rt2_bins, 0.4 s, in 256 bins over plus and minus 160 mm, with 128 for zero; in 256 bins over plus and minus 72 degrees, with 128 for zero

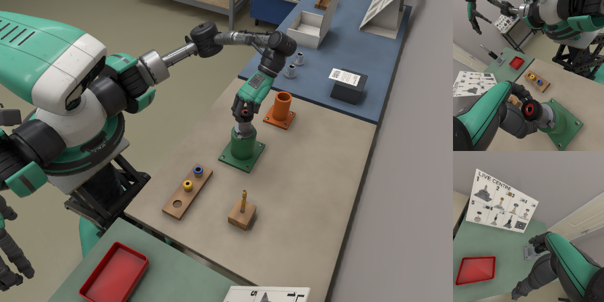R 414 -295 1234, 0 0 -100, 93 -36 0, 96, tips 15 -12 123, 21 106 124, 4 106 125, -13 107 122, -28 104 102. L 463 326 1078, -1 0 -100, 18 98 0, 43, tips 15 -18 124, 24 -76 126, 6 -76 126, -10 -43 56, -22 -42 51. Base. Camera 796 -253 1708, -36 52 -78, 81 59 1

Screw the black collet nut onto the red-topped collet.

0 128 128 128 128 128 128 0 128 128 128 128 128 128 128 128 128 128 128 128 128 128 128 128 128 128 129 128 149 130 128 142 130 129 117 129 127 119 130 128 128 128 128 128 128 128 128 128
